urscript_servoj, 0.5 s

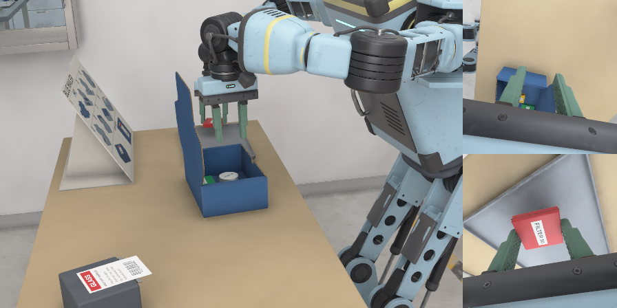R joints 90 83 -89 107 91 -61 -45, 406 -438 848, 9 21 -97, -92 40 0, 57. L joints 119 43 -89 97 96 -96 -36, 514 231 1038, -1 0 -100, 100 0 -1, 39. Torso joints 447. Base. Camera 809 1463 1487, -22 -91 -36, -97 25 -5
servoj([1.5664, 1.4549, -1.5605, 1.8723, 1.5885, -1.0567, -0.7846]) # right
rq_move(123) # right
servoj([2.0692, 0.7563, -1.5475, 1.6875, 1.6740, -1.6738, -0.6337]) # left
rq_move(164) # left
set_torso([0.447])
set_base([0.000, 0.000, 0.0000])

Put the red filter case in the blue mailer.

servoj([1.6245, 1.3180, -1.4646, 2.0673, 1.4387, -1.1877, -0.1808]) # right
rq_move(136) # right
servoj([2.0693, 0.7566, -1.5475, 1.6884, 1.6739, -1.6738, -0.6331]) # left
set_base([0.000, 0.000, 0.0003])
